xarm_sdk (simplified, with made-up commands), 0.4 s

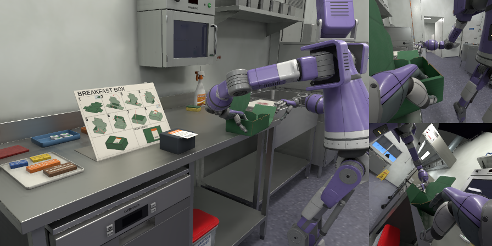R 376 -288 946, 26 61 -74, 21 72 67, 62, tips 15 8 124, 21 85 125, 4 85 126, -13 86 121. L 381 96 932, -56 -17 -81, 0 98 -20, 4, tips 17 -35 124, 22 -55 125, 4 -53 124, -12 -50 122. Base. Camera -329 1393 1344, 64 -73 -26, -75 -66 1
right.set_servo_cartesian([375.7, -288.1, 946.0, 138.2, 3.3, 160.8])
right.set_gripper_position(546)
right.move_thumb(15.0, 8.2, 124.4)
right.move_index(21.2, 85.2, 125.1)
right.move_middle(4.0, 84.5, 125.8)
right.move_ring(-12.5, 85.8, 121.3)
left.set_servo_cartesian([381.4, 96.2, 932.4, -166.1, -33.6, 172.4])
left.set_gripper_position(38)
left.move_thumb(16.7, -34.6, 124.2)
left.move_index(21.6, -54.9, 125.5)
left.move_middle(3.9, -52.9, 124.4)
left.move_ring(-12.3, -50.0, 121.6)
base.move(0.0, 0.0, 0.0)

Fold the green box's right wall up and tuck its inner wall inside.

right.set_servo_cartesian([386.3, -235.9, 1006.2, 149.6, 0.9, 175.0])
right.set_gripper_position(552)
right.move_thumb(15.4, 8.2, 124.4)
right.move_index(21.1, 85.4, 125.1)
right.move_middle(4.1, 86.5, 124.8)
right.move_ring(-12.7, 85.6, 121.4)
left.set_servo_cartesian([380.0, 97.8, 925.7, -166.3, -34.9, 172.5])
left.set_gripper_position(0)
left.move_thumb(16.7, -51.2, 118.5)
left.move_index(20.5, -44.5, 121.1)
left.move_middle(4.1, -50.8, 123.8)
left.move_ring(-11.7, -47.6, 120.3)
base.move(-0.1, 0.1, 0.0)
